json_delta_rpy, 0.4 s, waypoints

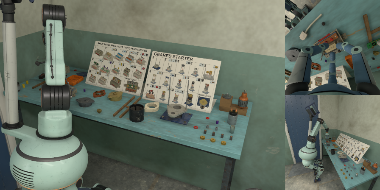R 335 344 110, 1 0 -100, 89 46 0, 24, tips 0 -20 147, 17 10 147, -17 10 147. Base. Camera -873 -811 783, 81 38 -44, 43 -90 1

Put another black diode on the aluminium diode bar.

{"arm": {"position": {"x": -42.6, "y": 0.8, "z": -9.5}, "rotation": {"roll": -0.1, "pitch": 0.3, "yaw": -31.0}, "thumb": {"thumb_x": 0.0, "thumb_y": -0.4, "thumb_z": 0.0}, "index": {"index_x": 0.5, "index_y": 0.5, "index_z": 0.2}, "middle": {"middle_x": -0.5, "middle_y": 0.3, "middle_z": 0.2}}, "base": {"forward": -0.1, "left": 0.1, "turn_left": 0.0}}
